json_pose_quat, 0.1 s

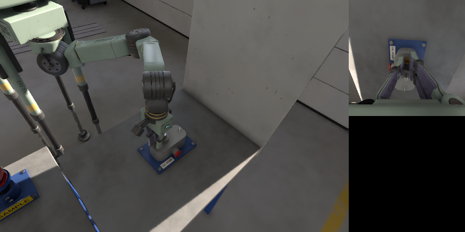R 779 -50 931, 0 0 -100, -98 18 0, 12. Base. Camera 1012 -368 1501, -32 59 -74, 83 55 7
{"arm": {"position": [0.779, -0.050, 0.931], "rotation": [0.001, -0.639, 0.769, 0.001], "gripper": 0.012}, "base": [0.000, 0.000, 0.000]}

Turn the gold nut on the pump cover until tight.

{"arm": {"position": [0.779, -0.051, 0.931], "rotation": [0.001, -0.613, 0.790, 0.002], "gripper": 0.022}}
